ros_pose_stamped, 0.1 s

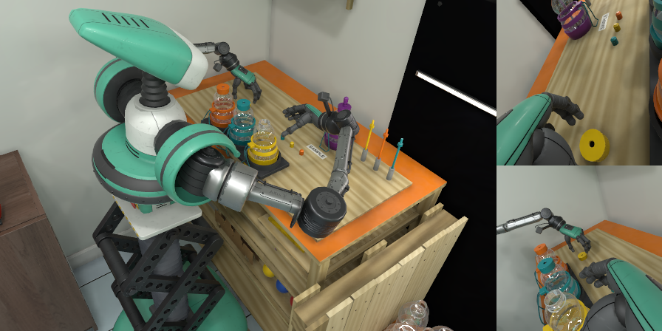R 438 -47 1072, -62 57 -54, 67 74 2, 96, tips 15 -11 123, 21 104 124, 4 104 125, -12 104 122, -28 103 103. L 548 336 924, 0 0 -100, -63 77 0, 68, tips 15 -5 125, 24 -88 126, 6 -88 126, -10 -40 66, -21 -39 60. Base. Camera -295 -858 1848, 44 61 -66, 82 -57 2
right_pose: {position: {x: 0.4384, y: -0.0474, z: 1.0716}, orientation: {x: -0.311, y: -0.820, z: -0.179, w: 0.447}}
right_gripper: {position: 0.0960}
right_thumb: {thumb_x: 0.0150, thumb_y: -0.0107, thumb_z: 0.1232}
right_index: {index_x: 0.0209, index_y: 0.1040, index_z: 0.1244}
right_middle: {middle_x: 0.0038, middle_y: 0.1044, middle_z: 0.1252}
right_ring: {ring_x: -0.0122, ring_y: 0.1044, ring_z: 0.1220}
right_little: {little_x: -0.0277, little_y: 0.1035, little_z: 0.1027}
left_pose: {position: {x: 0.5479, y: 0.3357, z: 0.9239}, orientation: {x: 0.335, y: -0.942, z: 0.001, w: 0.001}}
left_gripper: {position: 0.0681}
left_thumb: {thumb_x: 0.0149, thumb_y: -0.0051, thumb_z: 0.1247}
left_index: {index_x: 0.0240, index_y: -0.0884, index_z: 0.1256}
left_middle: {middle_x: 0.0056, middle_y: -0.0881, middle_z: 0.1260}
left_ring: {ring_x: -0.0096, ring_y: -0.0398, ring_z: 0.0662}
left_little: {little_x: -0.0212, little_y: -0.0388, little_z: 0.0596}
base: {forward: 0.0000, left: 0.0000, turn_left: 0.000}

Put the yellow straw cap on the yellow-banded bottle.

right_pose: {position: {x: 0.4373, y: -0.0477, z: 1.0537}, orientation: {x: -0.383, y: -0.740, z: -0.260, w: 0.488}}
right_gripper: {position: 0.0957}
right_thumb: {thumb_x: 0.0150, thumb_y: -0.0109, thumb_z: 0.1232}
right_index: {index_x: 0.0209, index_y: 0.1041, index_z: 0.1244}
right_middle: {middle_x: 0.0039, middle_y: 0.1040, middle_z: 0.1252}
right_ring: {ring_x: -0.0122, ring_y: 0.1045, ring_z: 0.1219}
right_little: {little_x: -0.0276, little_y: 0.1037, little_z: 0.1027}
left_pose: {position: {x: 0.5478, y: 0.3358, z: 0.9242}, orientation: {x: 0.336, y: -0.942, z: 0.001, w: 0.001}}
left_gripper: {position: 0.0684}
left_thumb: {thumb_x: 0.0148, thumb_y: -0.0052, thumb_z: 0.1247}
left_index: {index_x: 0.0239, index_y: -0.0886, index_z: 0.1256}
left_middle: {middle_x: 0.0057, middle_y: -0.0882, middle_z: 0.1260}
left_ring: {ring_x: -0.0096, ring_y: -0.0398, ring_z: 0.0664}
left_little: {little_x: -0.0210, little_y: -0.0388, little_z: 0.0596}
base: {forward: -0.0001, left: 0.0000, turn_left: 0.000}
